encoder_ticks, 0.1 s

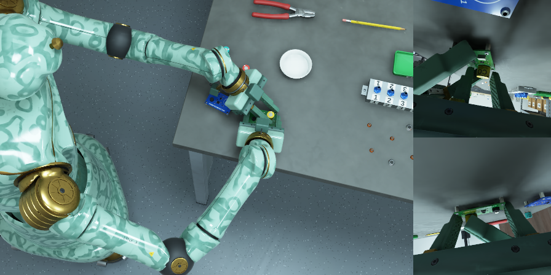R joints 63 38 -43 90 100 -71 -11, 645 -145 18, 37 67 -65, -87 49 0, 69. L joints 65 -11 -40 69 49 -73 16, 666 -145 29, 50 -58 -64, 76 65 1, 28. Torso joints 197. Camera 351 -617 1485, 9 30 -95, 94 -33 -2
2760,2482,1559,3068,3186,1239,1923,69,2784,1927,1590,2833,2610,1213,2229,28,197

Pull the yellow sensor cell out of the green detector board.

2760,2482,1559,3069,3186,1239,1923,59,2785,1927,1591,2836,2611,1208,2232,0,197
